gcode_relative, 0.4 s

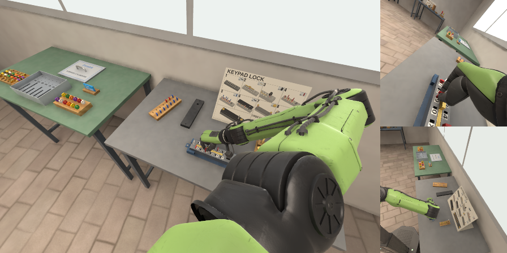R 325 -393 71, 8 2 -100, 97 24 8, 0, tips 15 38 124, 16 53 125, 6 45 65, -10 43 57. Base. Head -46 52. Camera 103 -54 742, 43 -45 -78, -72 -70 0

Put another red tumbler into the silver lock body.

G91 G1 X-0.6 Y-0.3 Z-12.4
